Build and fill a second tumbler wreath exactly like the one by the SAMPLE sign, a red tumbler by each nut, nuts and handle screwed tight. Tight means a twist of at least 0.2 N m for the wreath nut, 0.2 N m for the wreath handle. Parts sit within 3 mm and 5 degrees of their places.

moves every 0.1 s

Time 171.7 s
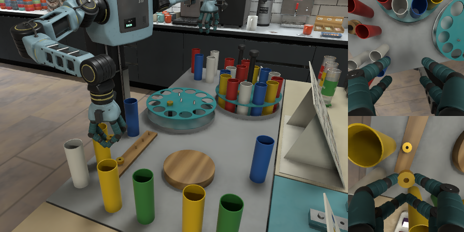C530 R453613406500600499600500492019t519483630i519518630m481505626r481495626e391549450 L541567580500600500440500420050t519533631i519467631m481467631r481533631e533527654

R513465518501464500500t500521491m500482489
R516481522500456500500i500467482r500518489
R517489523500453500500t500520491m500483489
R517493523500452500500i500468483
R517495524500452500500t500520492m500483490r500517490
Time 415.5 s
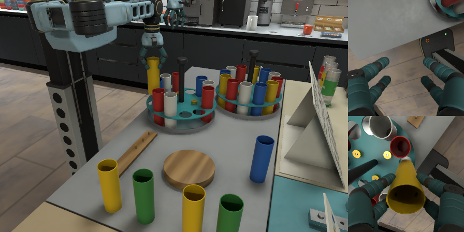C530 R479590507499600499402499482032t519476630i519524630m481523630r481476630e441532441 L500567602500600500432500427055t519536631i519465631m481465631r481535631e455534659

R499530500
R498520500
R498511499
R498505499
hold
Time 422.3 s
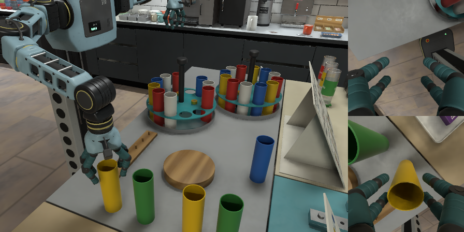C530 R459617377500600500408500460054t518465631i519535631m481535631r481465631e396542417 L500566602500600500432500427055t519536631i519465631m481465631r481535631e455535659

R499504501
hold
hold
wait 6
Rt500512500i500488500m500488500r500512500
Rt500504500i500494500m500494500r500506500
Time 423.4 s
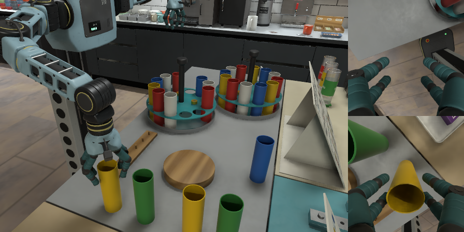C530 R459618377500600500408500460049t518467631i519533631m481533631r481467631e396543417 L500566602500600500432500427055t519536631i519465631m481465631r481535631e455535659

R500499501t500513497i500479496m500479496r500521496
Rt500505500i500495500m500496500r500504500
Ri500501501m500501501r500499501
Rt500507498i500488497m500489497r500512497
Rt500515494i500474490m500474490r500526490
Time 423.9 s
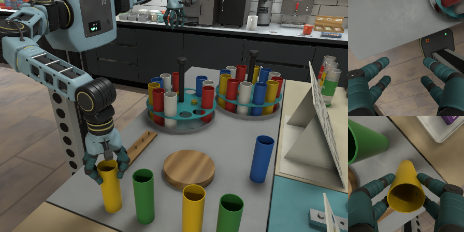C530 R459618378500600500408500460032t518476630i519524631m481524630r481476630e396543417 L500566602500600500432500427055t519536631i519465631m481465631r481535631e455535659

Rt500513495i500476491m500476491r500523492
R499492502t500511497i500480493m500480493r500519494
R500479505500499500500t500509498i500481494m500482494r500518495
R502462511i500482494m500483494r500517495
R504446518500499500500t500509498i500483495m500483495r500517495
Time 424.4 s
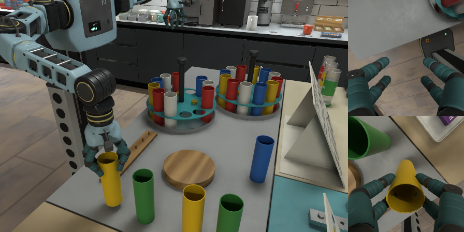C530 R459612379500600500409500459031t519476630i519523630m481523630r481476630e394541416 L500566602500600500432500427055t519536631i519465631m481465631r481535631e455535659

R507435525500498500500t500510497i500481494m500482494r500519494
R508429528t500512497i500480493m500480493r500521493
R509430531501498501500t500513496i500478492m500479492r500523492e498482501
R510433533r500522492e503481501
R513447542501498501500t499512496i500479492
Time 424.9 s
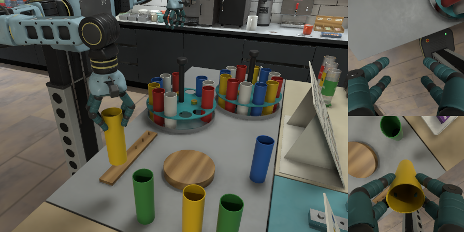C530 R463585390501600499410500457030t519476630i519523630m481522630r481476630e390534416 L500567602500600500432500427055t519536631i519465631m481465631r481535631e455535659

R517467555t499511497i500480493m500480493r500521493
R520485566501498500500
R522495572501498500500
R523499575
R523500576
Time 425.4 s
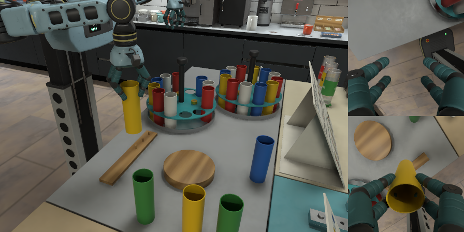C530 R471577418501600499411500455031t519476630i519523630m481523630r481476630e394532416 L500566602500600500432500427055t519536631i519465631m481465631r481535631e455535659

R522508573m500481493r500520493
R520522566501499500500e530499505
R517534557
R514540547
R510537537
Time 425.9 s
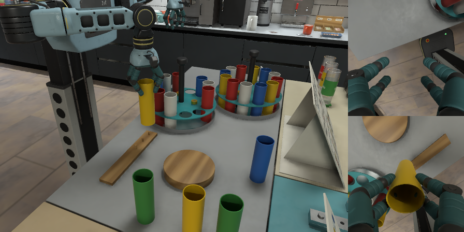C530 R479588443500600499411500454031t519476630i519523630m481523630r481476630e405532418 L500567602500600500432500427055t519536631i519465631m481465631r481535631e455535659

R507531528
R504522519
R502512511
hold
hold
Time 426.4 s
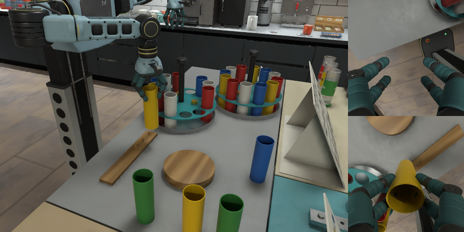C530 R481595449500600499411500454031t519476630i519523630m481523630r481476630e410535420 L500567602500600500432500427055t519536631i519465631m481465631r481535631e455535659

hold
hold
hold
hold
R498499499
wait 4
B501498503
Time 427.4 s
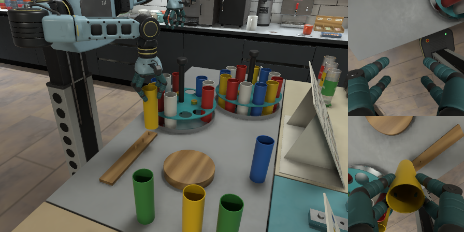C530 R481595449500600500411500454031t519476630i519523630m481523630r481476630e410535420 L500567602500600500432500427055t519536631i519465631m481465631r481535631e455535659

B504493512
B508486525
B512479538
B516472550
B521467561
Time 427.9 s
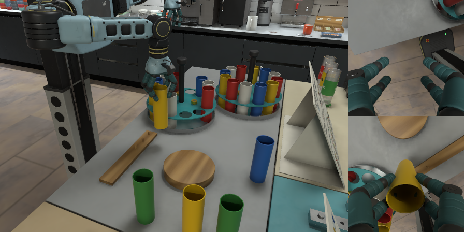C530 R489595449500600500415500447031t519476630i519523630m481523630r481476630e424535413 L497567603500600500438500422055t519536631i519465631m481465631r481535631e445535655

B524462570
B526459576
B527457580
B528456581
B528457580
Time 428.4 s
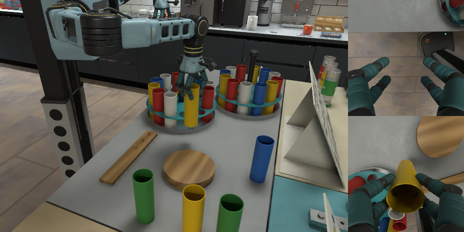C530 R519595454500600500434500425031t519476630i519523630m481523630r481476630e464535402 L483567604500600500463500407055t519536631i519465631m481465631r481535631e420535641

B526459576
B524462570
B521466562
B517472552
B513479540
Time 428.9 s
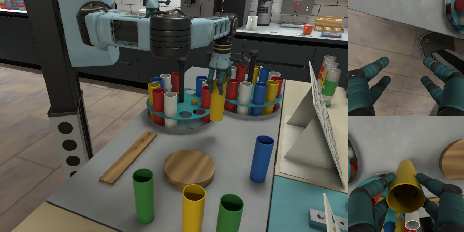C530 R543595465500600500453500412031t519476630i519523630m481523630r481476630e501535401 L472566602500600500486500401055t519536631i519465631m481465631r481535631e401535623

B508485526
B504493513
hold
hold
Rt500510498i501480493m501481494r501520493
